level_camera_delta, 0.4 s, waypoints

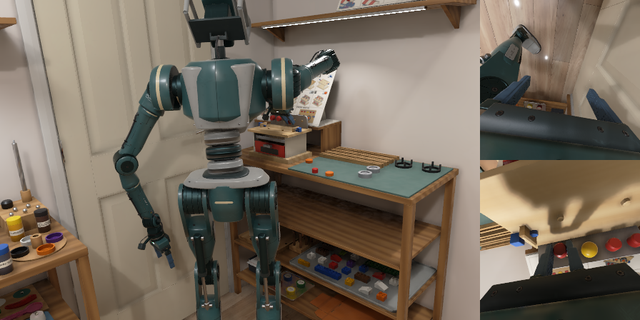R 224 346 1838, 50 74 45, -67 0 74, 25. L -383 873 1505, 16 98 12, -62 0 79, 110. Base. Camera 1387, -2 28 96, 100 6 0

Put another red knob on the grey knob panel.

R507504515504500497475 L500500500 B500500500
